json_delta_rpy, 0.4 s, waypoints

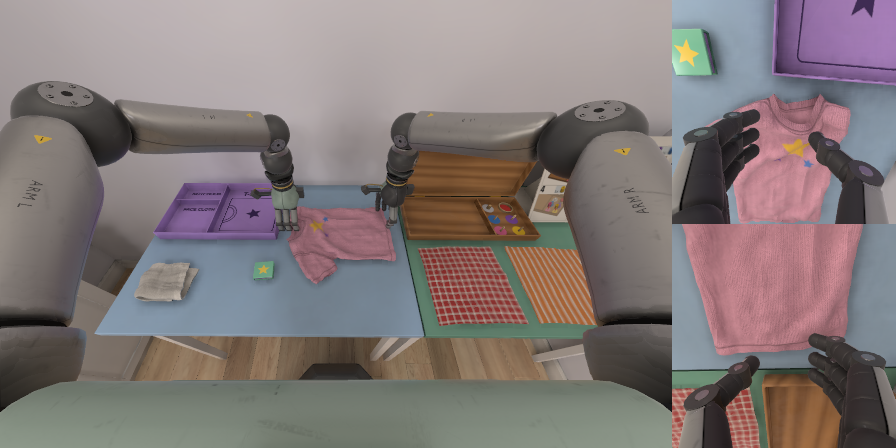R 619 -172 869, 1 0 -100, 100 6 1, 56, tips 0 -38 145, 23 36 147, 0 36 147, -23 35 147. L 601 144 876, 1 0 -100, 100 -1 1, 56, tips 0 38 145, 23 -36 147, 0 -36 146, -23 -36 147. Base. Head 0 52. Camera 131 -1 1443, 62 0 -79, 0 -100 0

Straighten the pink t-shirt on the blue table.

{"right": {"position": {"x": -58.5, "y": 2.2, "z": -13.8}, "rotation": {"roll": -0.1, "pitch": 0.3, "yaw": -1.0}, "grip": 0.45, "thumb": {"thumb_x": 0.0, "thumb_y": -1.0, "thumb_z": -0.3}, "index": {"index_x": 0.0, "index_y": -0.1, "index_z": 0.1}, "middle": {"middle_x": 0.0, "middle_y": 0.1, "middle_z": -0.5}, "ring": {"ring_x": 0.0, "ring_y": 0.6, "ring_z": -0.3}}, "left": {"position": {"x": -50.0, "y": -5.9, "z": -21.2}, "rotation": {"roll": -0.1, "pitch": 0.3, "yaw": 0.0}, "thumb": {"thumb_x": 0.0, "thumb_y": 0.5, "thumb_z": 0.0}, "index": {"index_x": 0.0, "index_y": 0.5, "index_z": -0.5}, "middle": {"middle_x": 0.0, "middle_y": -0.5, "middle_z": -0.1}, "ring": {"ring_x": 0.0, "ring_y": -0.6, "ring_z": -0.8}}, "base": {"forward": 0.0, "left": 0.1, "turn_left": 0.0}}
